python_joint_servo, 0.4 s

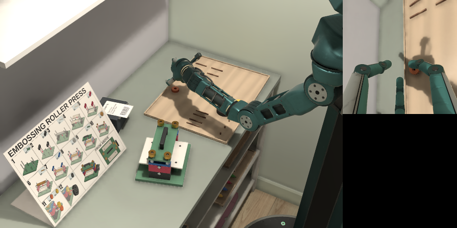R joints 66 35 65 -60 -29 -121, 279 -661 85, -1 -71 -70, 1 70 -71, 45, tips 0 -31 153, 27 15 152, -27 15 152. Torso joints 608. Base. Camera 963 876 1303, -30 -70 -65, -92 39 1
arm.servo_j([1.148, 0.619, 1.135, -1.044, -0.510, -2.116])
arm.gripper.move(0.045)
arm.move_thumb(0.000, -0.031, 0.153)
arm.move_index(0.027, 0.015, 0.152)
arm.move_middle(-0.027, 0.015, 0.152)
torso.move(0.608)
base.move(0.000, 0.000, 0.000)

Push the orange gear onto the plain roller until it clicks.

arm.servo_j([1.147, 0.620, 1.156, -1.011, -0.523, -2.154])
torso.move(0.597)
